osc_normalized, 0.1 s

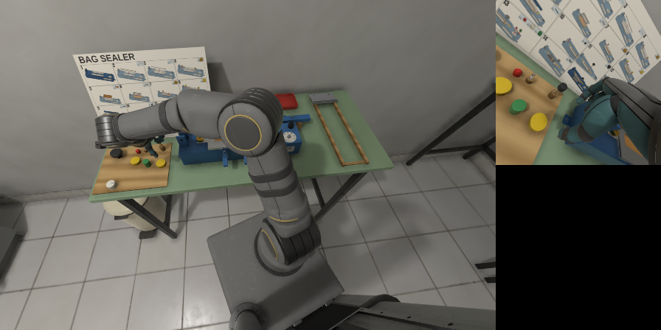R 483 226 876, 0 0 -100, 88 -48 0, 34, tips 13 7 104, 13 71 105, 5 37 62. Base. Head -25 57. Camera 3 130 1374, 49 -23 -84, -42 -91 0

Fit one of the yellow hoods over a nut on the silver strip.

[0.005, 0.028, -0.063, -0.008, -0.001, 0.015, 0.16, 0.000, 0.000, 0.000, 0.000, 0.000, 0.000, 0.000, 0.000, 0.000, 0.000, 0.000, 0.000, 0.000, 0.000]
